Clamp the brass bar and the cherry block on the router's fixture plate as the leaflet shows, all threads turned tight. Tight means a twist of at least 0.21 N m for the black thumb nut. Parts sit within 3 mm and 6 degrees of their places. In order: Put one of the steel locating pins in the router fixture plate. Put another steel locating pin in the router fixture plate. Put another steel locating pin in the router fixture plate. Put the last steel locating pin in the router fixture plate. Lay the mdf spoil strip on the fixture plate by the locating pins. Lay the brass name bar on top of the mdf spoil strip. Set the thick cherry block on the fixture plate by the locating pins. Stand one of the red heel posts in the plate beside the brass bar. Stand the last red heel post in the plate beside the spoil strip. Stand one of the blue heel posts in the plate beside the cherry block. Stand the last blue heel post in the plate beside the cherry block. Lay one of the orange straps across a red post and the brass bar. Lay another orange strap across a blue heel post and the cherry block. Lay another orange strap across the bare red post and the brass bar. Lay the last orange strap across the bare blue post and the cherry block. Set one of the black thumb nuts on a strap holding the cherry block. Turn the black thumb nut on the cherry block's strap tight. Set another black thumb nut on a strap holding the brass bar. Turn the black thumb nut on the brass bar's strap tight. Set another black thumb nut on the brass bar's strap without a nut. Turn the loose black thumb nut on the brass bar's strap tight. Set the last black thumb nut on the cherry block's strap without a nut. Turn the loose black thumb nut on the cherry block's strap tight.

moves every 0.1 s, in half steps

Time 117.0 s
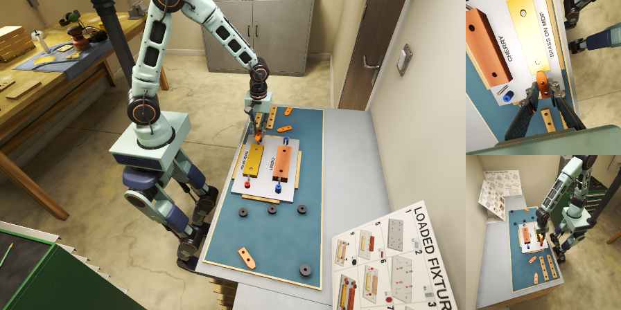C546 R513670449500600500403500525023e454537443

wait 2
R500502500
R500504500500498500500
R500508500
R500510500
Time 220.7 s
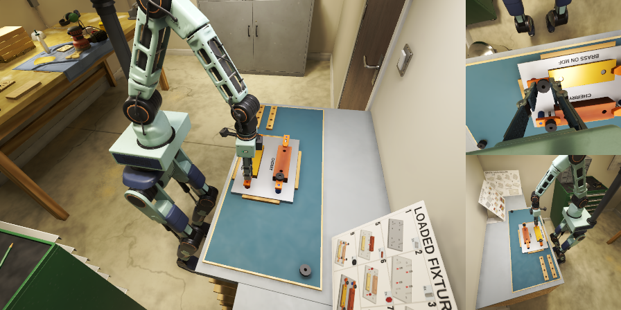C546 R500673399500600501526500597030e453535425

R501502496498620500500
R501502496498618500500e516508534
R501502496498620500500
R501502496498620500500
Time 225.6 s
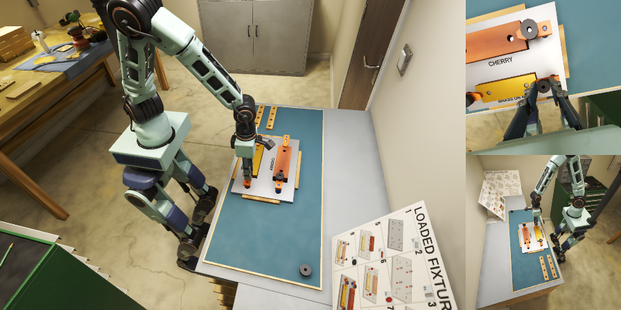C546 R500674398501600499476500403030e444536401

R500500502500594502500
R500500502500616502500
R500502502500618502495
R500502502500618502500
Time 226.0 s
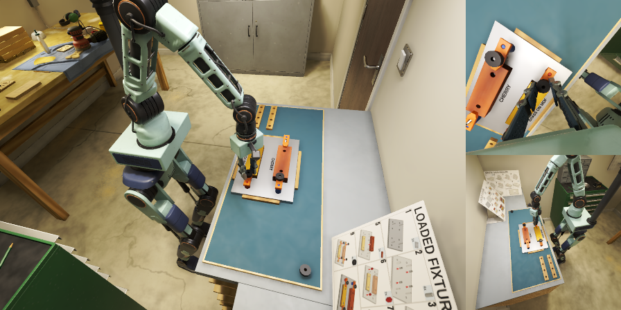C546 R500674398500600500411500454030e446536406

R500502502498618502500
R500502502498616502500
R500502502500616502500
R500502502500616502500
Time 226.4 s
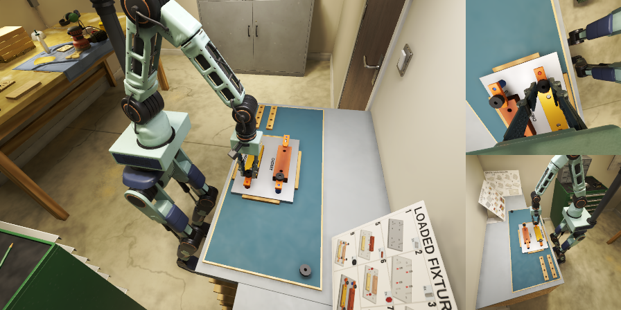C546 R500674398500600500408500540030e448535412

R500502500498616502500
R500502500498616502500
R500502500500620502500
R502502500500616500500
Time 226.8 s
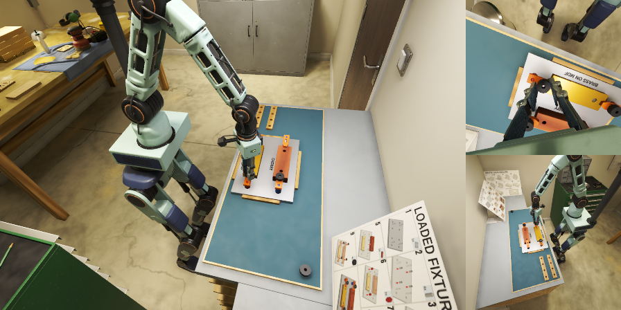C546 R500674398500600500473500596030e451535417

R502502500498616500500
R502502498500618500500
R502502498500616500500
R502502498498616502500
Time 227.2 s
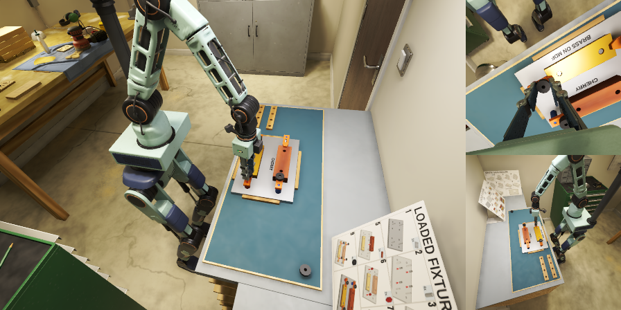C546 R500674399500600501557499582030e452535422

R502502498498616502500
R501500496498616500500
R501500496498618500500
R501500496498620500500
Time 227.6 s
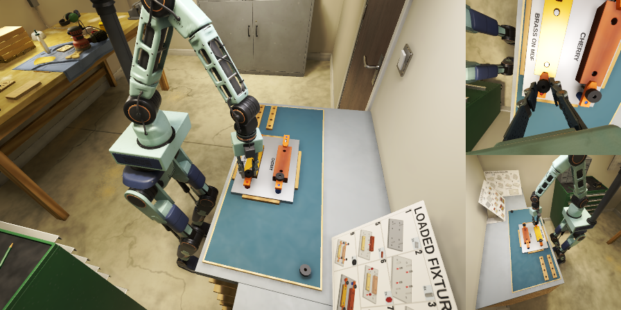C546 R500674399500600502600499509030e455536428

R501500496496618501500
R499500494498618502500
R499500494498618502500
R499500494498618500500
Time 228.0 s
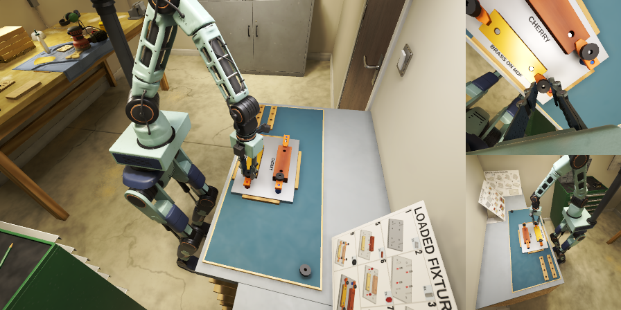C546 R500674399501600501569500428030e457537434

R499500494498610500500
R499500494498568502500
hold
R499500494498504500500
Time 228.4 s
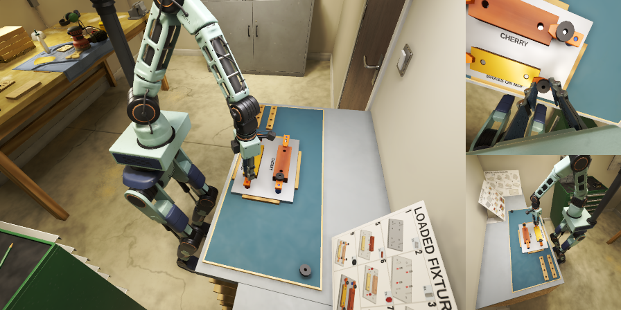C546 R500674399501600501535500406030e459538439

hold
hold
R500500500500500500500
hold
hold
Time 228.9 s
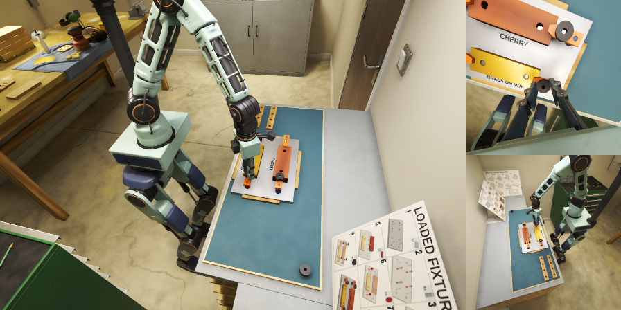C546 R500674399501600501534500406030e459538439

hold
R499500496500498500510
R499500494498488500500
R499500496498450500500
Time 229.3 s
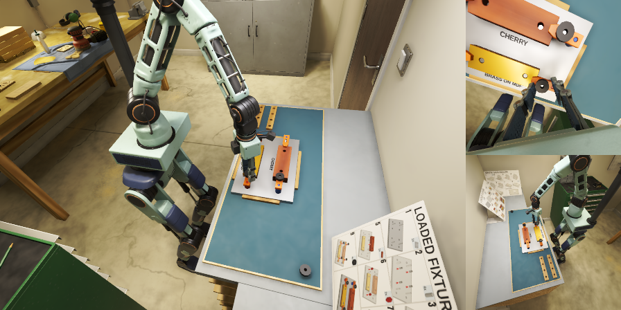C546 R500674398501600500542500409040e459538439

R500500500500410500500
R500500500502390502500
R500500500500384502500
R500500502500380500500
